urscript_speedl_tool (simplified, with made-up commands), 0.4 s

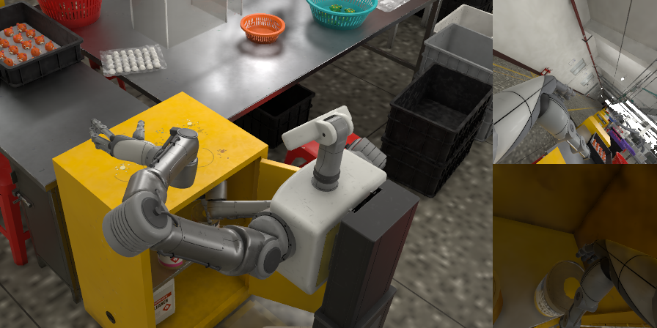R -74 1650 1593, -4 100 -1, -19 0 98, 104, tips 8 -17 129, 25 120 130, 7 121 131, -12 120 127. L -284 964 1227, -37 7 93, 93 13 36, 104, tips 9 10 133, 25 -112 135, 7 -113 135, -11 -113 131. Camera 1797, 3 66 75, 100 -5 0

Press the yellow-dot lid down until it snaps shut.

right: speedl(in_tool([-0.008, -0.001, -0.002, 0.00, -0.06, 0.00]), a=5)
right: rq_move(0)
right: set_thumb([0.000, 0.000, 0.000])
right: set_index([0.000, 0.000, 0.000])
right: set_middle([0.000, 0.000, 0.000])
right: set_ring([0.000, 0.000, 0.000])
left: speedl(in_tool([0.000, 0.001, 0.001, 0.00, 0.00, 0.00]), a=5)
left: rq_move(0)
left: set_thumb([0.000, 0.000, 0.000])
left: set_index([0.000, 0.000, 0.000])
left: set_middle([0.000, 0.000, 0.000])
left: set_ring([0.000, 0.000, 0.000])
